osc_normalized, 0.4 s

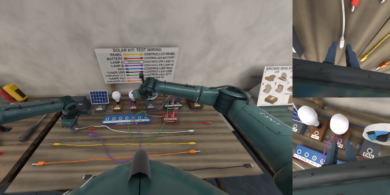R 598 30 152, 55 34 -76, 52 -86 -1, 19. L 464 424 37, 0 32 -95, -100 0 0, 23. Base. Camera 113 -3 569, 75 -3 -67, -5 -100 0

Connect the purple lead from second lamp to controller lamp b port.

[0.000, 0.000, 0.000, 0.000, 0.000, 0.000, 0.66, -0.133, -0.428, 0.186, 0.324, -0.020, -0.083, 0.53, 0.000, 0.000, 0.000]
